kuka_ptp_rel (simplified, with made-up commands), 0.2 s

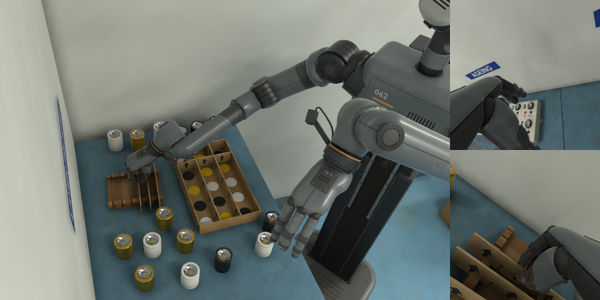R joints -2 43 0 75 20 -44 40, 498 -617 53, 2 -3 -100, 79 -61 4, 0, tips 17 40 123, 24 55 125, 6 55 124, -13 41 64. L joints 101 42 -64 74 -107 87 -127, 619 -20 535, 0 0 -100, -100 0 0, 96, tips 17 13 122, 29 -106 123, 6 -107 125, -18 -107 121. Torso joints 785. Base. Camera 1102 118 1186, -58 -39 -71, -63 77 9

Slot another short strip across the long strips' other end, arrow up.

R: PTP_REL {A1 -0.02, A2 0.12, A3 0.07, A4 0.16, A5 0.15, A6 -0.17, A7 -0.06}
R: SET_index({index_x 0.0, index_y -0.9, index_z -0.1})
R: SET_middle({middle_x 0.0, middle_y -1.7, middle_z -0.6})
R: SET_ring({ring_x -0.1, ring_y 0.0, ring_z -2.5})
L: PTP_REL {A1 0.00, A2 -0.03, A3 -0.01, A4 -0.05, A5 -0.01, A6 -0.01, A7 -0.01}
